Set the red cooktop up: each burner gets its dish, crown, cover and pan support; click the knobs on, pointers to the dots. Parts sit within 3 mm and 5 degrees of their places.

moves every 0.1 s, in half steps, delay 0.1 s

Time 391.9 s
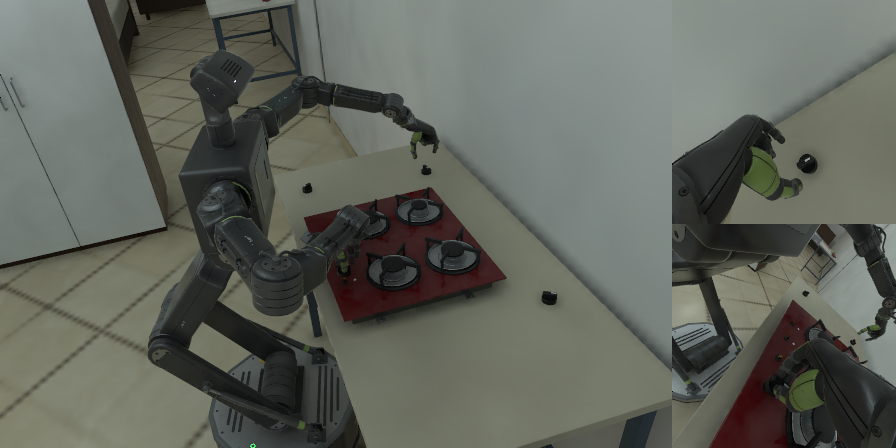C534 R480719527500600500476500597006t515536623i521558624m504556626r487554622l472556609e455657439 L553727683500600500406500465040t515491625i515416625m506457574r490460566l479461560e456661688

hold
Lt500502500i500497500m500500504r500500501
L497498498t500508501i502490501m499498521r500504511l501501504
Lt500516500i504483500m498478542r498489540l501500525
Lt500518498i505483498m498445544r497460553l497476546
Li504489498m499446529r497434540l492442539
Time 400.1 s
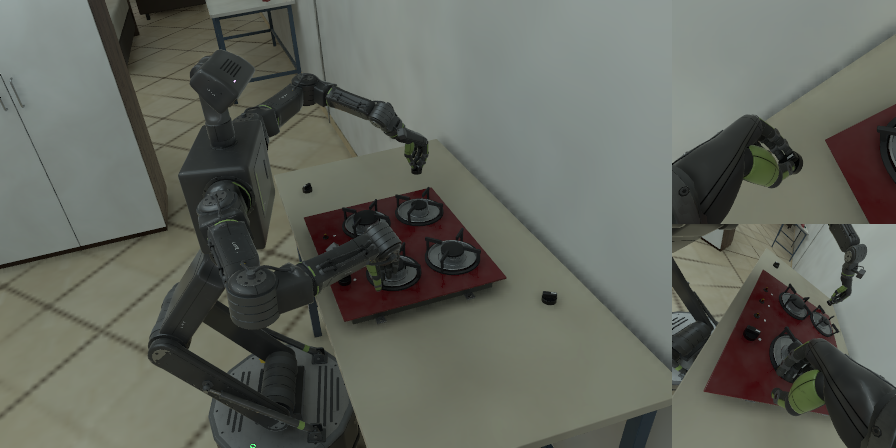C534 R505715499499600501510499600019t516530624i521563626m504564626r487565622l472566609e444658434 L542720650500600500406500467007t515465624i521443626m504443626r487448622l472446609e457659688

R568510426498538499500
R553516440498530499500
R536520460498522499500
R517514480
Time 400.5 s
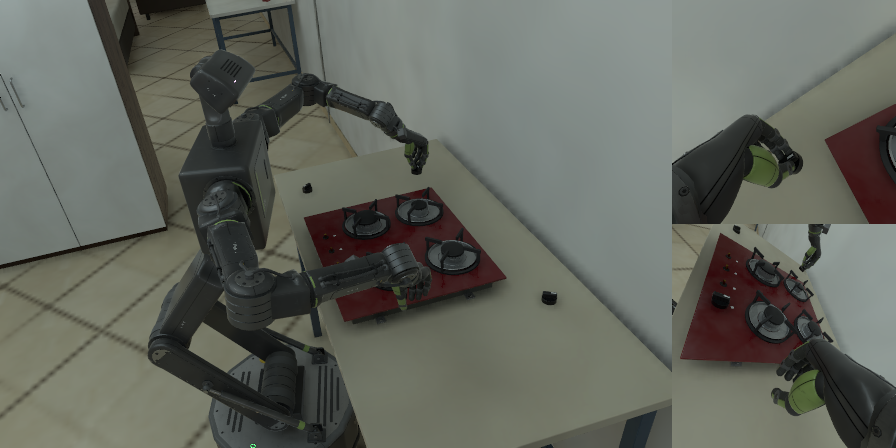C534 R517719486499600500533500595019t516530624i521563626m504564626r487565622l472566609e444659434 L542720650500600500406500467007t515465624i521443626m504443626r487448622l472446609e457659688

hold
hold
hold
R498498499 L497498500
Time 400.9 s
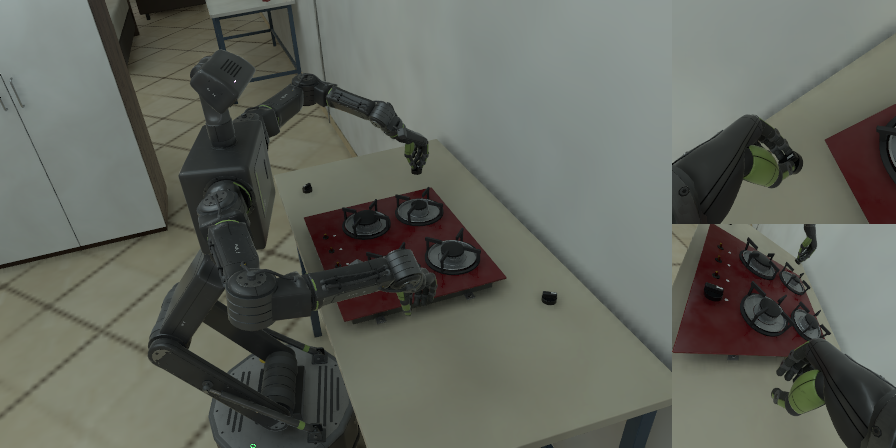C534 R518720485500600500533500594019t516530624i521563626m504564626r487565622l472566609e444659434 L542720650500600500406500467007t515465624i521443626m504443626r487448622l472446609e457659688

hold
hold
R499498502
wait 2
L499498502
hold
L497498500 B499498503
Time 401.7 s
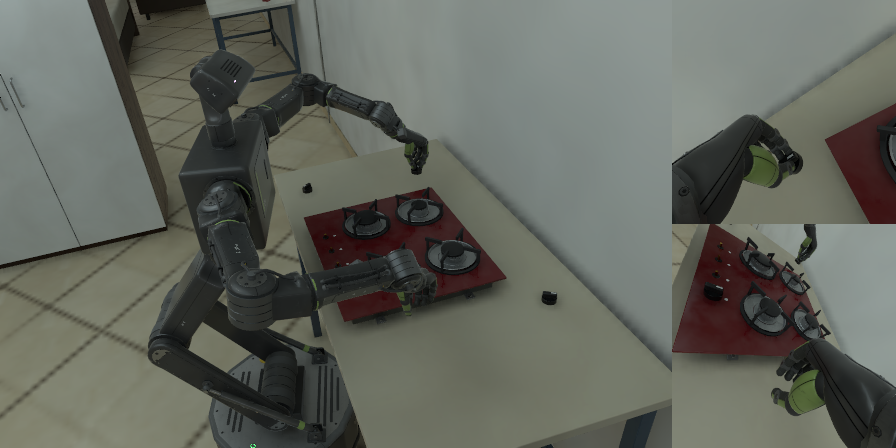C534 R518720485500600500533500594019t516530624i521563626m504564626r487565622l472566609e444659434 L542720650500600500406500467007t515465624i521443626m504443626r487448622l472446609e457659688

B498493510
B496485522
B495477534
B493469544
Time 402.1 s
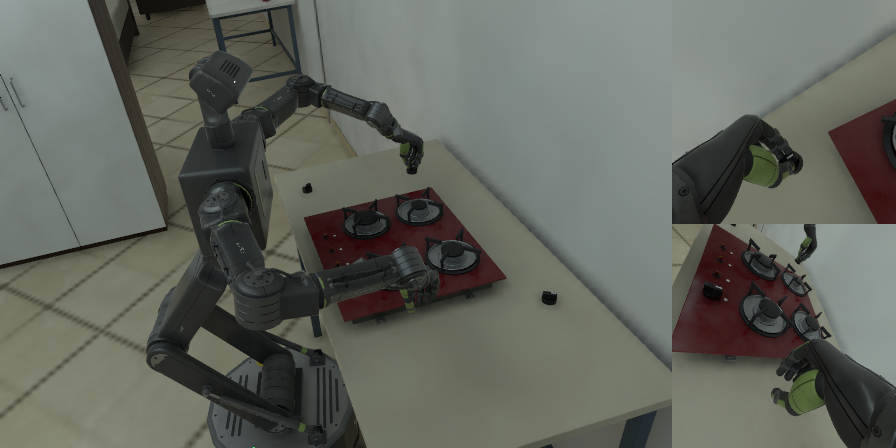C534 R521719487500600499527501596019t516530624i521563626m504564626r487565622l472566609e450659430 L535721653500600499408499461007t515465624i521443626m504443626r487448622l472446609e448659685

B492463553
B491457562
R498498499 B491453569
B490450573
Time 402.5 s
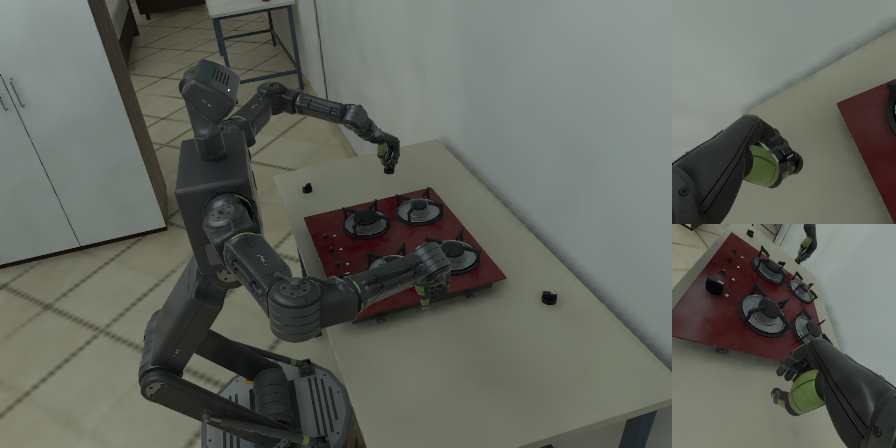C534 R530719490500600500510500600019t516530624i521563626m504564626r487565622l472566609e471659422 L514720656500600500416500445007t515465624i521443626m504443626r487448622l472446609e422659672

B490447576
Lt500487496i500510496m501506497 B490446578
B490446579
B490448577
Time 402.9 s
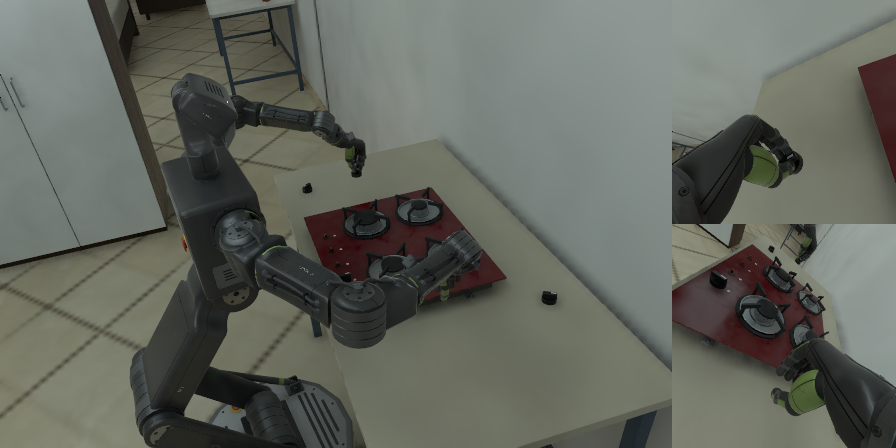C534 R540719497500600500486500599019t516530624i521563626m504564626r487565622l472566609e498659417 L486720654500600500431500427007t515465624i521443625m504443625r487448622l472446609e393659649

B490450573
B491454567
B491459560
B492465551
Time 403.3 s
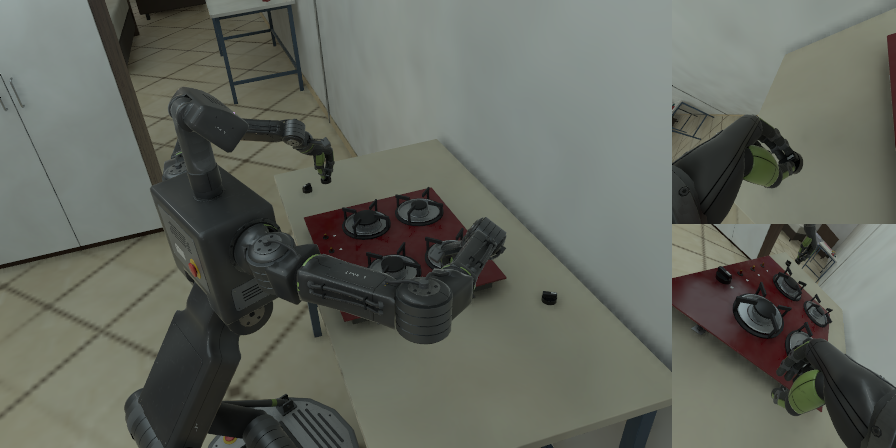C534 R548720504500600500466500594019t516530624i521563626m504564626r487565622l472566609e523659419 L462720648500600500448500415007t515466624i521444625m504443625r487448622l472446609e373659624

B494471542
B495478531
B496486520
L496500502 B498494509
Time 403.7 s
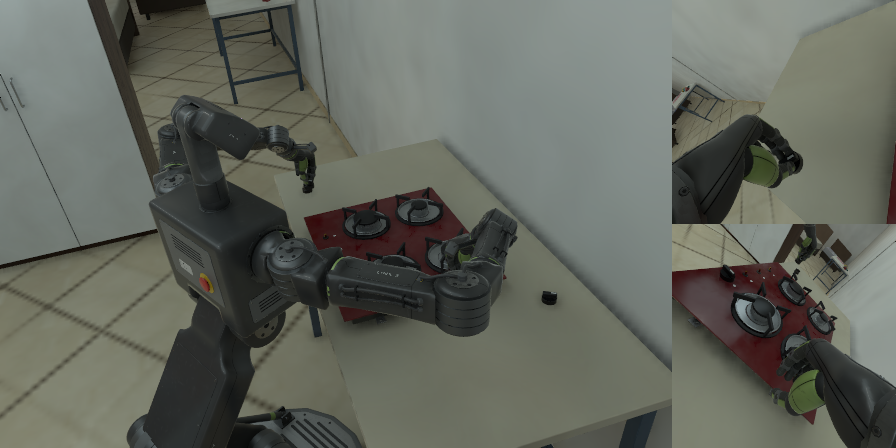C534 R551720509500600500457500590019t516530624i521563626m504564626r487565622l472566609e535659421 L452720643500600500457500410007t515466624i521444625m504443625r487448622l472446609e365659610

Lt501485495i499508497
hold
hold
hold
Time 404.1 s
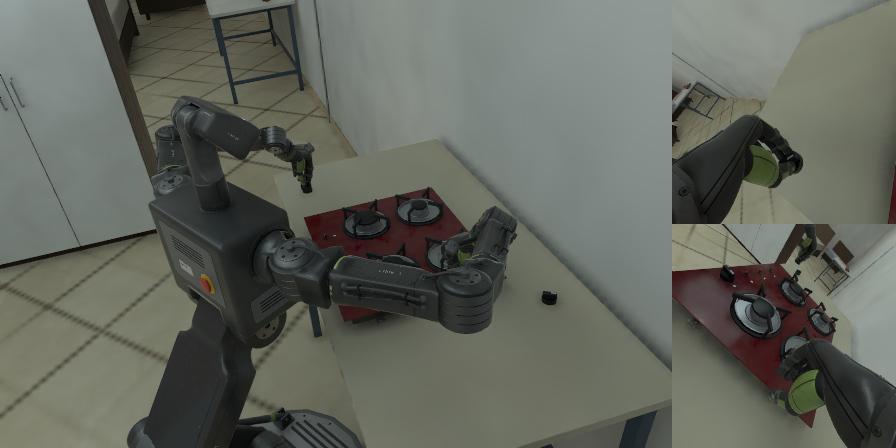C534 R551719510500600500457500590019t516530624i521563626m504564626r487565622l472566609e535659421 L451721643500600499457499410007t515465624i521443625m504443625r487448622l472446609e364659609

hold
R520494497500508500500 L502492480500494500500
R544492497500518500500 L507488459500488500500
R571494494500528500500 L518484434500480500500
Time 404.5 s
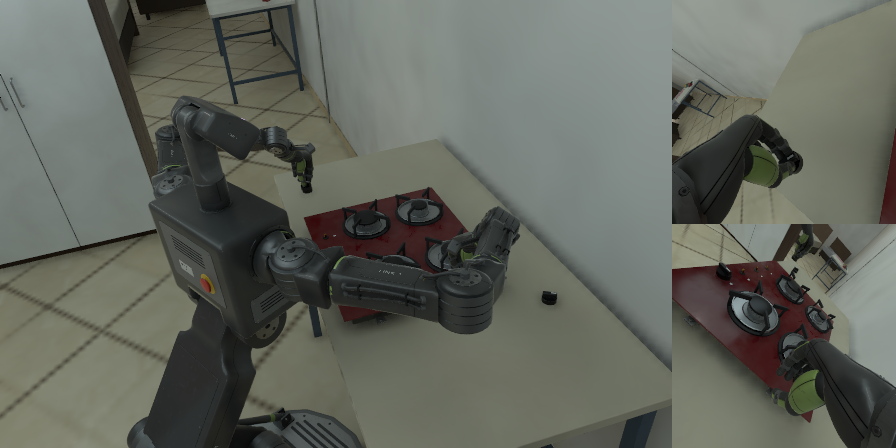C534 R556719509500600500463500593019t516530624i521563626m504564626r487565622l472566609e535659421 L452719639500600500461500408007t515465624i521443625m504443625r487448622l472446609e365659610

R592500492500536500500 L523486416500474500500
R605504491501540498500 L525488403500470500500
R609506492501544498500 L524490397500468500500e579488510
R611506493501544498500e513500534 L524490397500468500500
